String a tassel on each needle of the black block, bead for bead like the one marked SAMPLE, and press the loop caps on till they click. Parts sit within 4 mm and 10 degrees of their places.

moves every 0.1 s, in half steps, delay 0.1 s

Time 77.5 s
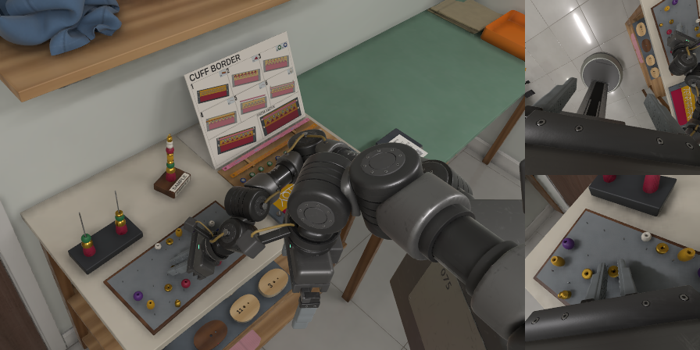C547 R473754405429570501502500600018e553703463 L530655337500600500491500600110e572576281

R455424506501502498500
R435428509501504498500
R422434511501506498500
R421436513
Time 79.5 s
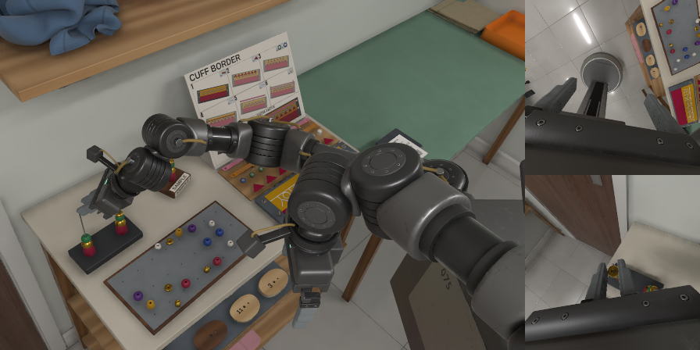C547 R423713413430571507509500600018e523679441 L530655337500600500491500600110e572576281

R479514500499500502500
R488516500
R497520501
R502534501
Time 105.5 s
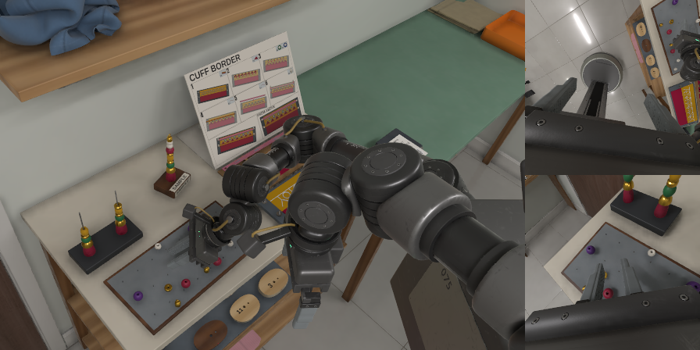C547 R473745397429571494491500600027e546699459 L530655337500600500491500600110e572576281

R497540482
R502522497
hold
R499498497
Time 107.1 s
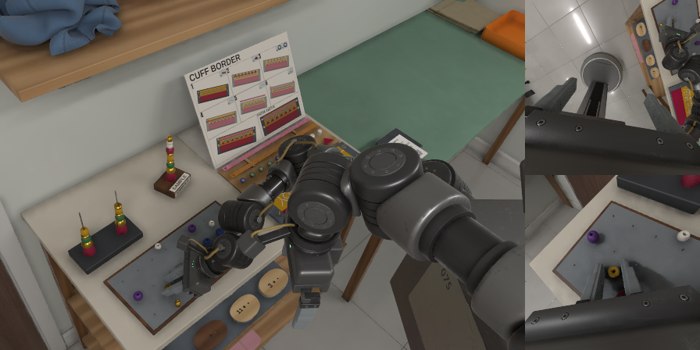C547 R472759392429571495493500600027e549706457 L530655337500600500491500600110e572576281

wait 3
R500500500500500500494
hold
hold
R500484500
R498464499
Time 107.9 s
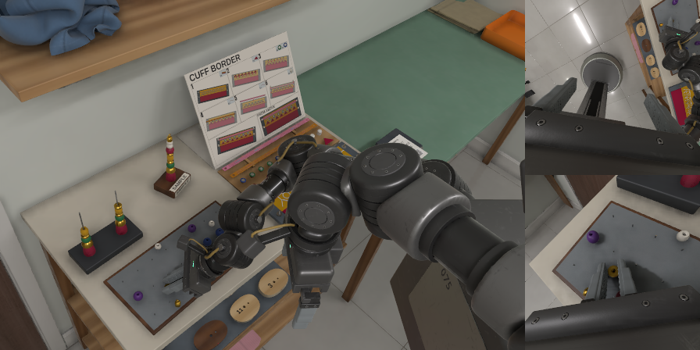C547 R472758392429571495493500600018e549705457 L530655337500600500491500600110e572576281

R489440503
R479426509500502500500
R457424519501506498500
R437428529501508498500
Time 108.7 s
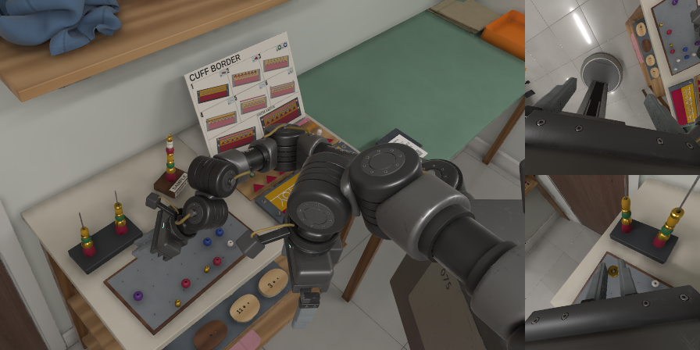C547 R451730402430571501501500600018e535690452 L530655337500600500491500600110e572576281

R429436535500510500500
R428440533500510500500
R428446530501508503500
R430454525501506503500
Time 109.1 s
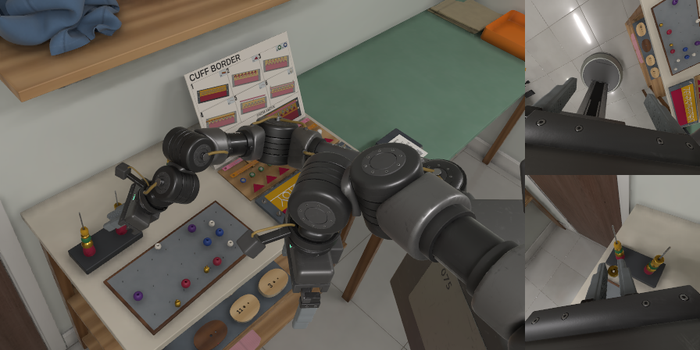C547 R435717410430571505508500600018e528682447 L530655337500600500491500600110e572576281

R444470517
R460484509
R479494504
hold
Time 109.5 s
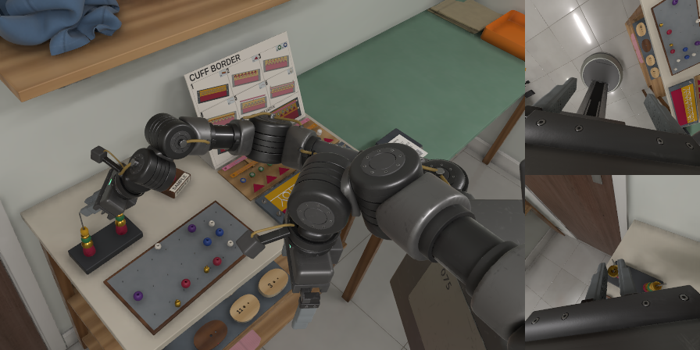C547 R426712412430571506509500600018e524678443 L530655337500600500491500600110e572576281

hold
hold
R488502500
R475504499
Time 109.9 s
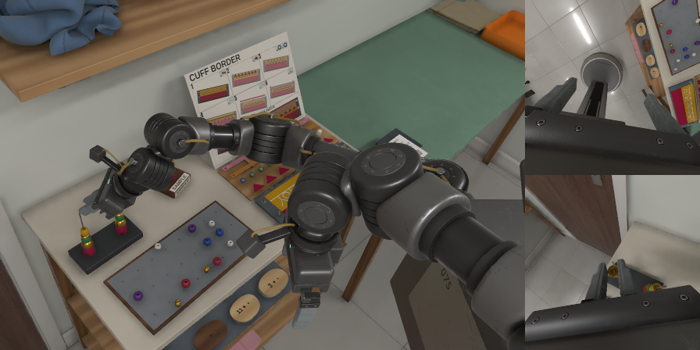C547 R425713413429571507509500600018e524678443 L530655337500600500491500600110e572576281

R472508500
R478512501
R488516500
R498520499
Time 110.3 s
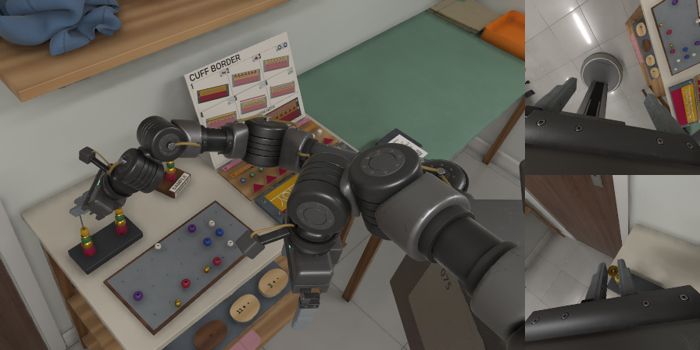C547 R420715413430571507509500600018e522678440 L530655337500600500491500600110e572576281

R503532499
R500550500
R498556499
R500550500
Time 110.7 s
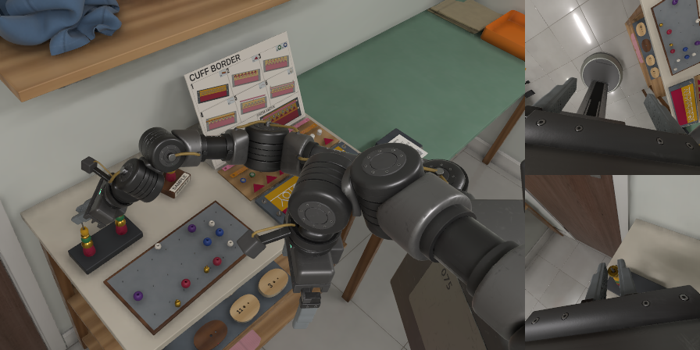C547 R420724413430571507509500600018e523682440 L530655337500600500491500600110e572576281

R500536500
R500524500500500500510
R501512498500500500509
hold
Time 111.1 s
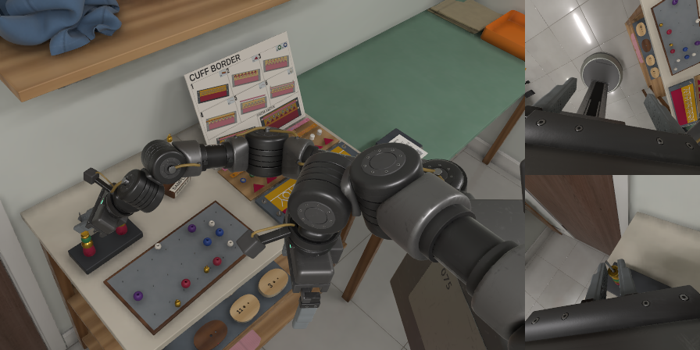C547 R420730412430571506509500600026e524685440 L530655337500600500491500600110e572576281

hold
hold
R501498503
hold
R502500501
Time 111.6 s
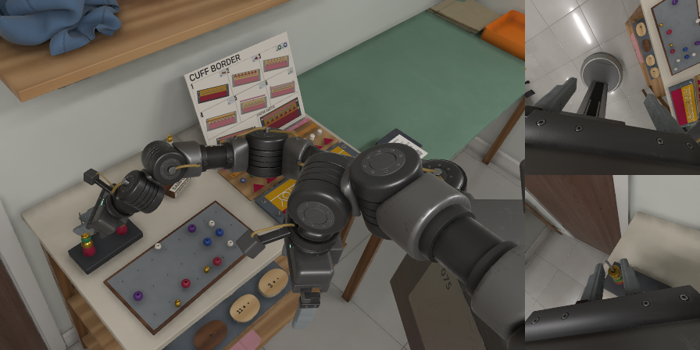C547 R420730413430571506509500600027e524685440 L530655337500600500491500600110e572576281

hold
R503500499
R515496497
R535490495500500500503
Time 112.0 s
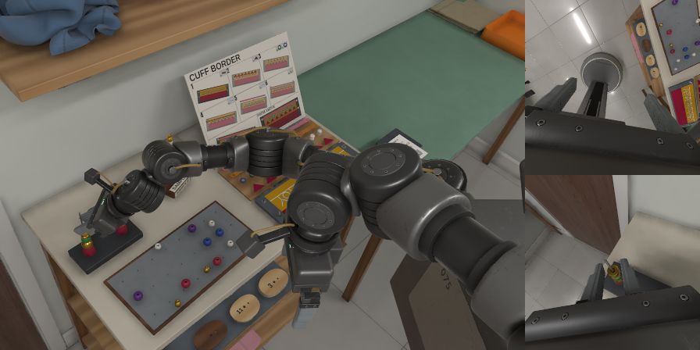C547 R422730413430571507509500600027e525685441 L530655337500600500491500600110e572576281

R560482493500498500500
R580474488500494500500
R587460481500484500500
R587452474499476497500
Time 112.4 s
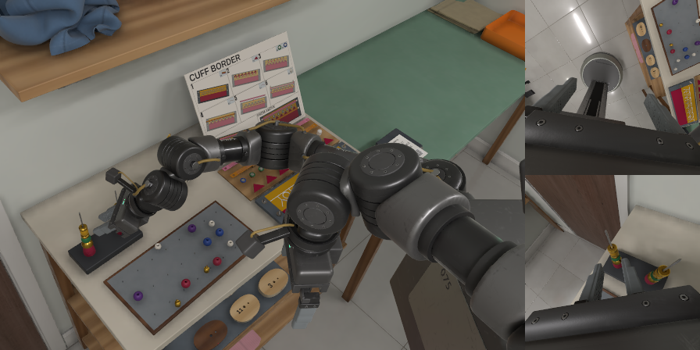C547 R437724410429570502503500600030e532686451 L530655337500600500491500600110e572576281

R586456471499472497500
R588468467500470500500
R590498468501470498500
R589526470499470497500
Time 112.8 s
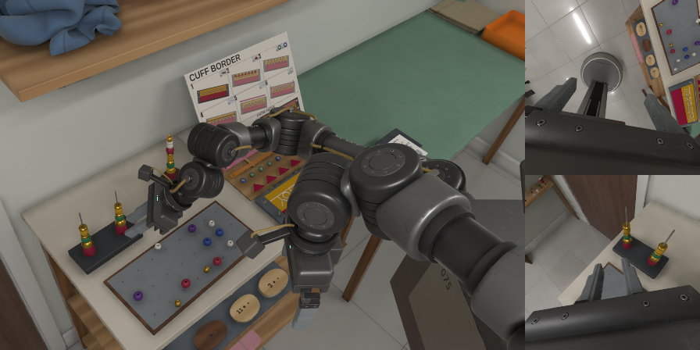C547 R456718403430570488483499598030e539684460 L530655337500600500491500600110e572576281

R580556472499474497500
R573572477498478499500
R566582478498478499500
R560582479500478500500
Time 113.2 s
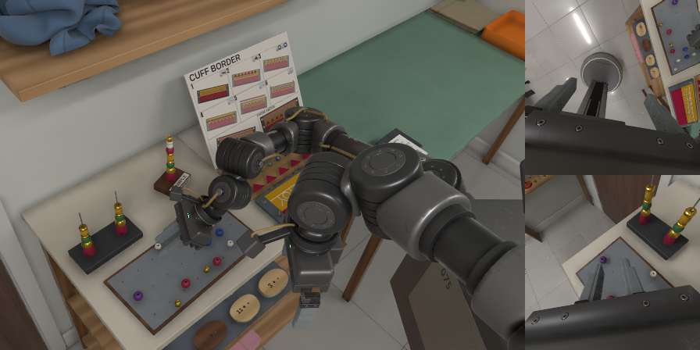C547 R472732398434571476466500594030e551691467 L530655337500600500491500600110e572576281

R556582479500482500500
R548578484500484500500
R531564490
R514546496499496502500
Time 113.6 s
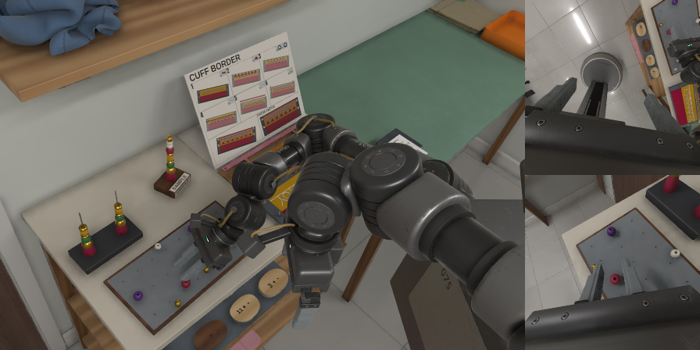C547 R482749395437571469455499590030e560698470 L530655337500600500491500600110e572576281

R504524498
hold
R500498500
hold
hold
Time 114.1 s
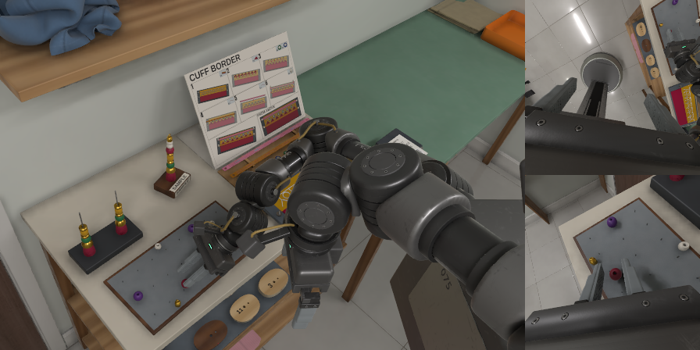C547 R482752394437570468455500589030e562700470 L530655337500600500491500600110e572576281

R500500500
R500508500
R500522500
R500530500
R500530500
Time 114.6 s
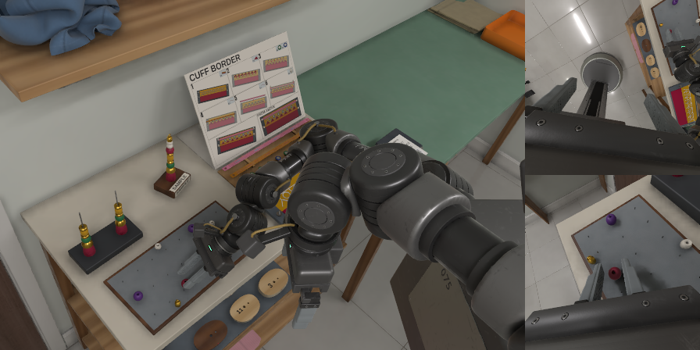C547 R482756394437571468455500589030e563702469 L530655337500600500491500600110e572576281

R500522500
hold
hold
hold
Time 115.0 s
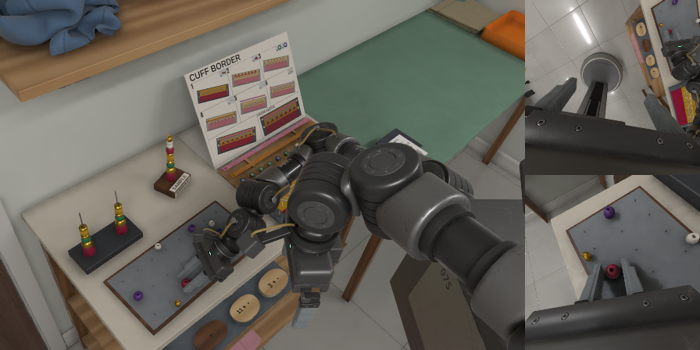C547 R482758394437570468455500589030e564703469 L530655337500600500491500600110e572576281

R501500498500500500487
hold
hold
R500498500
hold
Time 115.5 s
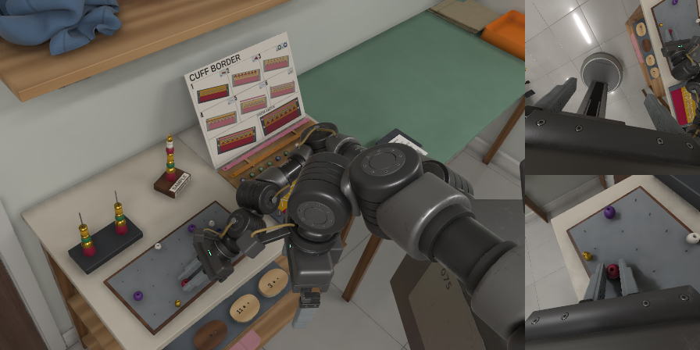C547 R482759394437571468455500589022e563703469 L530655337500600500491500600110e572576281

R500498500500500500494
hold
R500500500
R502500501
R502490501
R500474500
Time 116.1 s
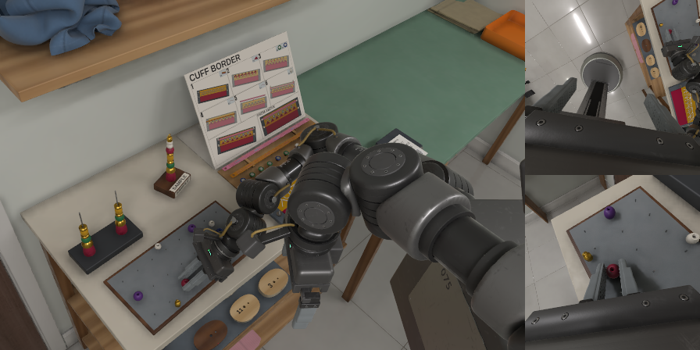C547 R482758394437571468455500589021e564703469 L530655337500600500491500600110e572576281

R494452506
R486428517501502498500
R469420533501504498500
R454428552500506500500
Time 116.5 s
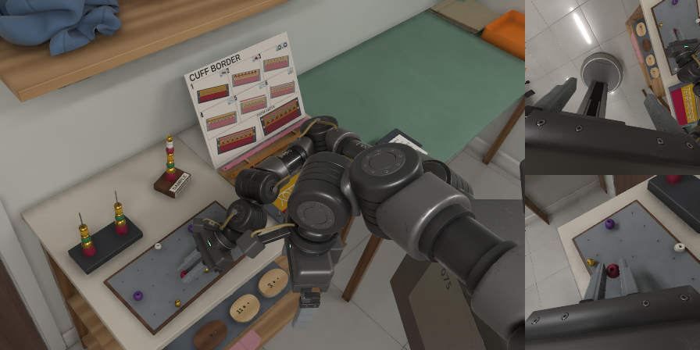C547 R480746397436571469456500590021e560695471 L530655337500600500491500600110e572576281

R445438563498506499500
R442440568500508500500
R440438569500508500500
R441440567500508500500
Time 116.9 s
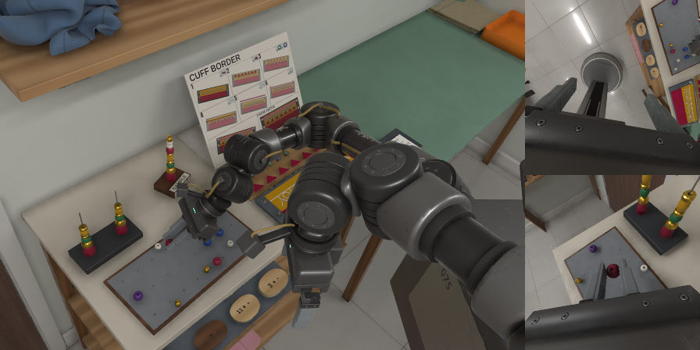C547 R468732411435571472460500592021e558687473 L530655337500600500491500600110e572576281

R441440567500508500500
R441440567500508500500
R441444563502508501500
R437448554502508501500
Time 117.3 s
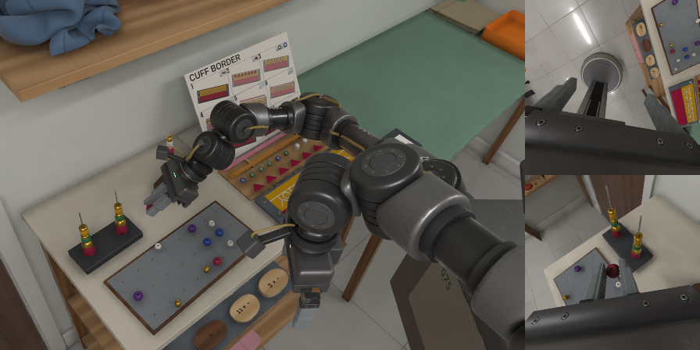C547 R455719426434571475466501594021e553680472 L530655337500600500491500600110e572576281

R441460535500506500500
R450476511
R467490497
hold
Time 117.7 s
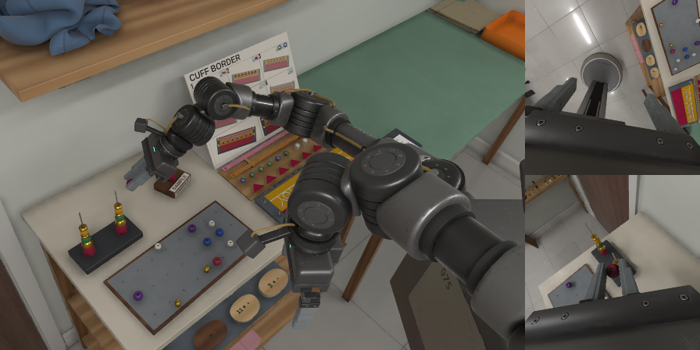C547 R444712432433571477468501595021e545678467 L530655337500600500491500600110e572576281

R500498500502502501500
R502498501
hold
R493500496
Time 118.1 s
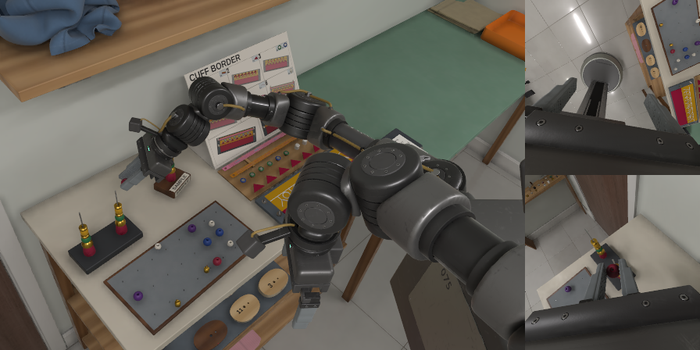C547 R443712432433571479469500595021e545678467 L530655337500600500491500600110e572576281

R482502492
R474506490
R472510489
R479512493
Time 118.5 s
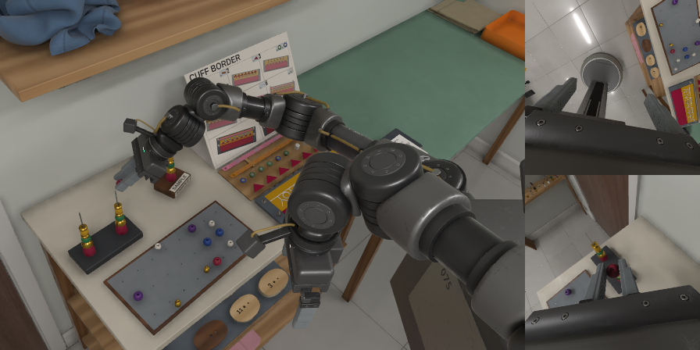C547 R439713430433571478469500595021e541678464 L530655337500600500491500600110e572576281

R490514497
R500522500
R502532501
R502542501
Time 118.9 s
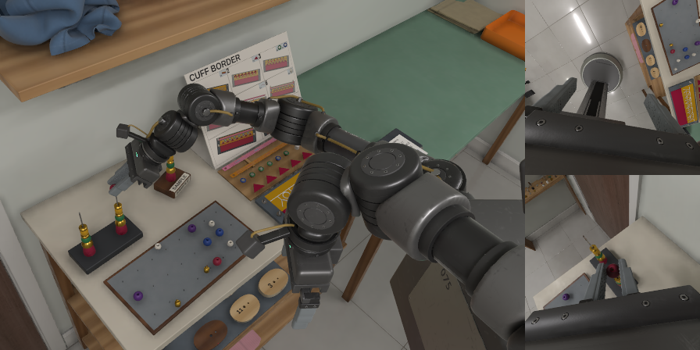C547 R437717430433571479469500595021e541680463 L530655337500600500491500600110e572576281

R500548500
R500544500
R500530500
R502516501500500500510
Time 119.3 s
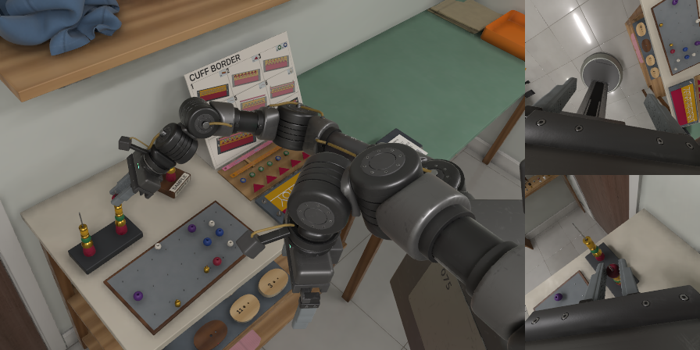C547 R437727430433571478469500595021e542684463 L530655337500600500491500600110e572576281

R502504501500500500509
R500500500
hold
hold
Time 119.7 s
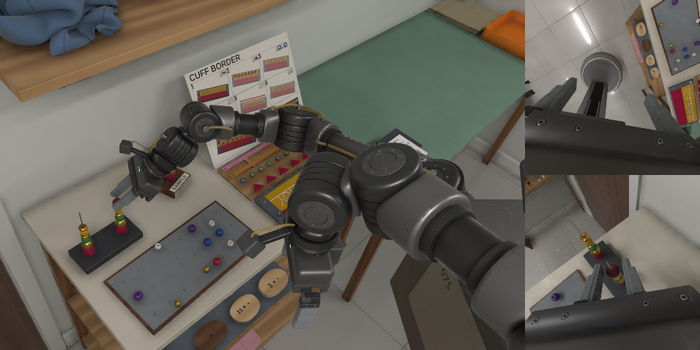C547 R437728430433571478469500595030e542685463 L530655337500600500491500600110e572576281

R499500497
hold
hold
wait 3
R518494505
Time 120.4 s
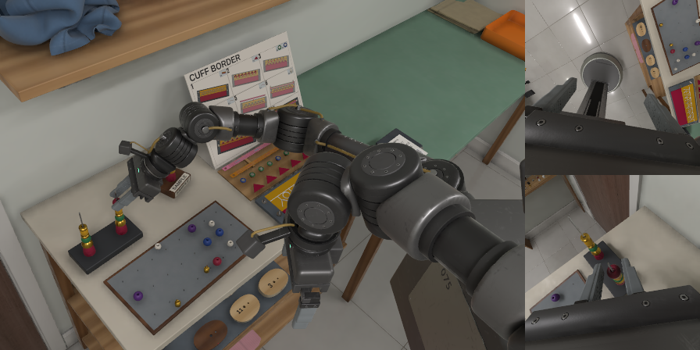C547 R436728430433571478469500595030e542685462 L530655337500600500491500600110e572576281

R537490512
R561486521500498500500
R581482528500494500500
R593482530500490500500
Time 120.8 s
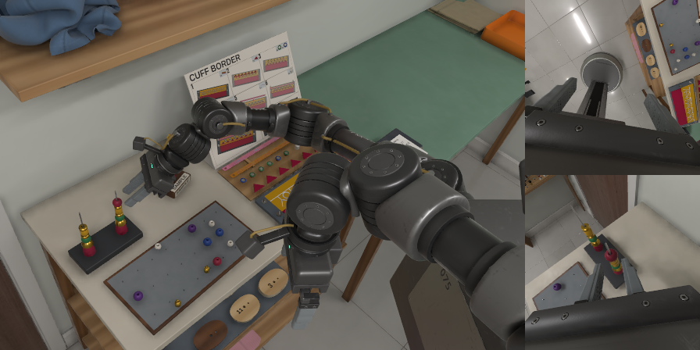C547 R448725434433571478468499595030e552683471 L530655337500600500491500600110e572576281

R599482529498486499500
R600482527498482499500
R600480527500482500500
R600482530500482500500
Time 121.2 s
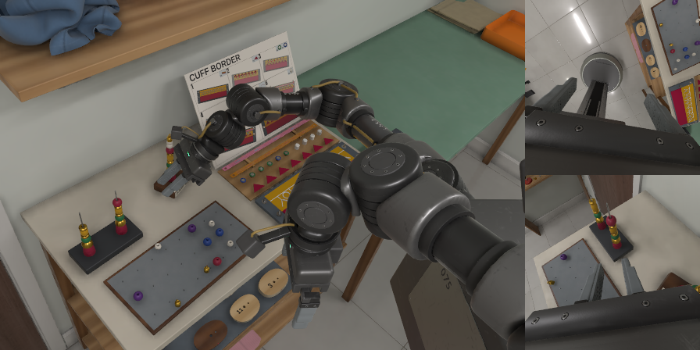C547 R470721440436571470458499591030e572674483 L530655337500600500491500600110e572576281

R603484529498482499500
R602488519498480499500
R600498507500480500500
R582522478500482500500
